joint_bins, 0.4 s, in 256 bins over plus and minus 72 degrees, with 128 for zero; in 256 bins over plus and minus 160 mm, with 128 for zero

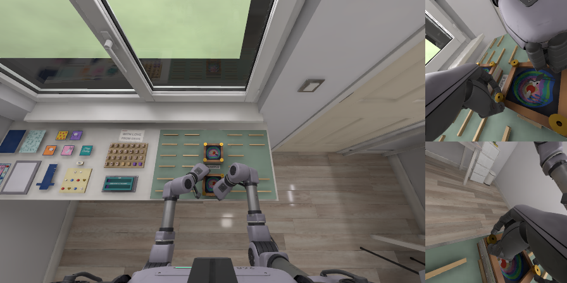R joints -8 -7 89 -159 108 48, 233 -51 75, -3 3 -100, -71 71 5, 10, tips 15 28 124, 22 63 126, 5 44 75, -11 40 66, -27 38 60. L joints -19 -6 97 -153 52 124, 338 49 75, 3 -3 -100, -75 66 -4, 10, tips 15 -29 124, 22 -64 126, 5 -44 74, -11 -40 66, -27 -38 60. Torso joints 776. Base. Head 0 69. Camera 216 0 924, 36 0 -93, 0 -100 0

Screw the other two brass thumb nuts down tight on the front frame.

112 137 140 155 91 174 0 129 139 125 128 115 123 128 128 125 128 128 125 128 128 126 147 135 111 148 165 75 1 130 111 122 127 143 122 128 128 125 128 128 125 128 128 125 128 128 128 128 128 128
